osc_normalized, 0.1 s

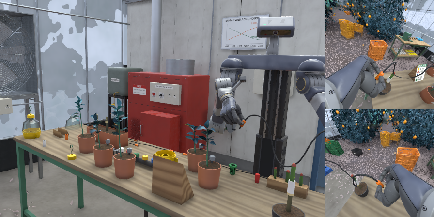R 519 66 372, -6 65 -76, 100 8 0, 2, tips 17 34 106, 20 58 108, 6 45 62, -10 44 55, -22 42 50. L 502 410 373, 2 -77 -63, -100 -3 0, 2, tips 21 -34 106, 18 -57 108, 6 -45 63, -10 -43 56, -22 -42 50. Base. Camera 1555 472 624, -77 -62 -18, -63 78 3

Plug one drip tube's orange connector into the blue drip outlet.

[0.000, 0.000, 0.000, 0.007, -0.002, 0.000, 0.99, 0.008, -0.004, 0.002, 0.000, 0.000, 0.000, 0.000, 0.000, 0.007, 0.001, -0.001, 0.008, 0.000, 0.000, 0.000, 0.000, 0.000, 0.000, -0.005, -0.003, -0.003, 1.00, 0.000, 0.000, 0.000, 0.000, 0.000, 0.000, 0.000, 0.000, 0.000, 0.000, 0.000, 0.000, 0.000, 0.000, 0.000, 0.000, 0.000, 0.000]
